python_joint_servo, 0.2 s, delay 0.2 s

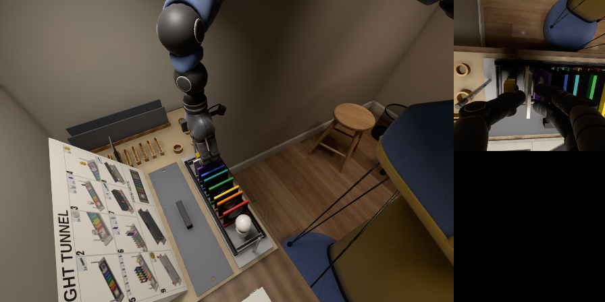R joints 101 60 -119 126 -67 -3 42, 563 -321 131, -3 10 -99, -36 93 10, 12, tips 0 -18 177, 15 16 178, -15 17 178. Torso joints 835. Base. Camera 549 94 663, -9 -62 -78, -99 13 1
arm.servo_j([1.762, 1.042, -2.073, 2.203, -1.173, -0.049, 0.741])
arm.gripper.move(0.012)
arm.move_thumb(0.000, -0.018, 0.177)
arm.move_index(0.015, 0.016, 0.178)
arm.move_middle(-0.015, 0.017, 0.178)
torso.move(0.835)
base.move(0.000, 0.000, 0.000)

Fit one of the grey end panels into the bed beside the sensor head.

arm.servo_j([1.791, 1.050, -2.041, 2.167, -1.207, 0.001, 0.796])
arm.gripper.move(0.013)
arm.move_thumb(0.000, -0.017, 0.177)
arm.move_index(0.015, 0.016, 0.179)
arm.move_middle(-0.015, 0.015, 0.178)
